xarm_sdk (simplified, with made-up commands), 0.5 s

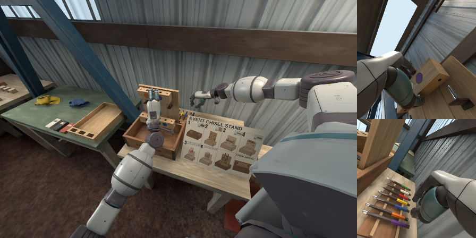R 706 -567 145, 29 15 -94, 81 49 33, 17, tips 21 39 153, 30 77 155, 6 77 154. L 691 -243 349, 91 -42 1, 0 -2 -100, 51, tips 22 -22 153, 30 -93 155, 6 -94 154. Base. Head -32 44. Camera 121 -44 735, 61 -38 -69, -53 -85 0
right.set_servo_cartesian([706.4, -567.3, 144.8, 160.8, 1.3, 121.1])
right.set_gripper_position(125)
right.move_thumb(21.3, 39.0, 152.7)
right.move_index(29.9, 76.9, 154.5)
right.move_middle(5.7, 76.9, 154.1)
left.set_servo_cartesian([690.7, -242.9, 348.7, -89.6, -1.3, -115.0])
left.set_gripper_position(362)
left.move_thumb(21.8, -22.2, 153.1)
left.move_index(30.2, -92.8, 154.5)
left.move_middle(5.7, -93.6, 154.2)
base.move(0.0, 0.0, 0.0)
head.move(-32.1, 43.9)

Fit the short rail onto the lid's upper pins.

right.set_servo_cartesian([706.3, -567.1, 144.9, 160.8, 1.3, 121.1])
right.set_gripper_position(127)
right.move_thumb(21.3, 38.8, 152.8)
right.move_index(30.0, 77.1, 154.6)
right.move_middle(5.7, 77.1, 154.2)
left.set_servo_cartesian([693.7, -252.0, 343.7, -88.9, -0.7, -115.6])
left.set_gripper_position(254)
left.move_thumb(22.9, -43.1, 149.1)
left.move_index(29.9, -81.7, 152.5)
left.move_middle(5.9, -87.8, 153.0)
